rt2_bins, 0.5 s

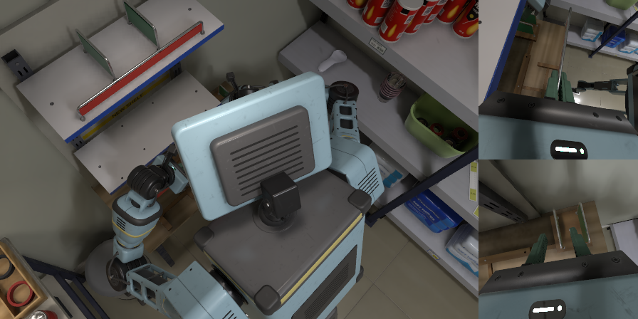R 555 -288 151, 61 -1 -79, -1 -100 1, 45. L 385 11 308, 1 -70 -71, -100 -1 -1, 4. Base. Camera 23 248 1417, 23 -30 -92, -70 -72 6

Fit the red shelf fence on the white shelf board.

0 128 128 128 128 128 128 151 171 126 193 129 128 128 255 128 128 128
